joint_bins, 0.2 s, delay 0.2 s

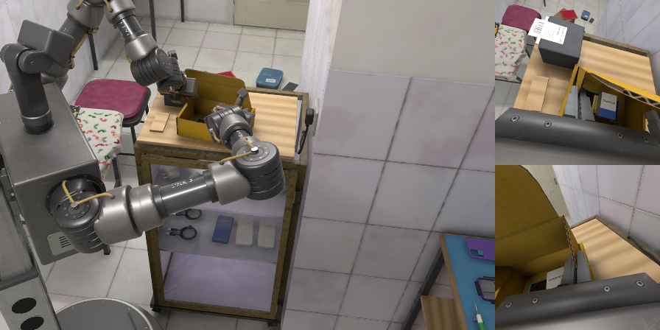R joints 104 20 -103 109 -26 -38 -53, 630 48 1099, 71 60 -38, 63 -78 -6, 2. L joints 145 -3 -126 121 -73 15 67, 496 174 1119, 46 48 -75, 77 -64 6, 2. Torso joints 697. Base. Camera -20 -1013 1970, 40 63 -66, 86 -50 5

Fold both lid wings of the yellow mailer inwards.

126 130 128 128 133 129 123 0 128 127 127 130 129 125 130 33 128 128 128 128
